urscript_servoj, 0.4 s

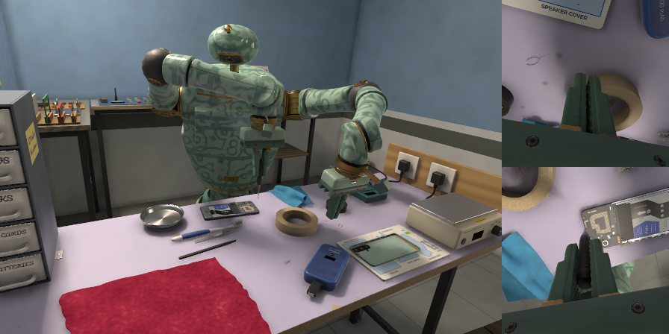R joints 135 -2 -106 83 -90 93 -143, 510 68 126, 1 -1 -100, 23 -97 1, 11. L joints 127 30 -122 66 -87 99 20, 637 239 68, -18 -10 -98, 40 -92 2, 2. Torso joints 140. Base. Camera 1282 -34 419, -94 9 -34, 8 100 5
servoj([2.3567, -0.0329, -1.8567, 1.4481, -1.5794, 1.6261, -2.4981]) # right
rq_move(229) # right
servoj([2.2201, 0.5182, -2.1239, 1.1555, -1.5142, 1.7362, 0.3555]) # left
rq_move(250) # left
set_torso([0.140])
set_base([0.000, 0.000, 0.0000])

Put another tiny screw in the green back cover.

servoj([2.3553, -0.0223, -1.8491, 1.4890, -1.5918, 1.6203, -1.5644]) # right
rq_move(255) # right
servoj([2.2076, 0.6227, -2.1444, 1.1539, -1.6511, 1.5109, 0.3853]) # left
rq_move(243) # left
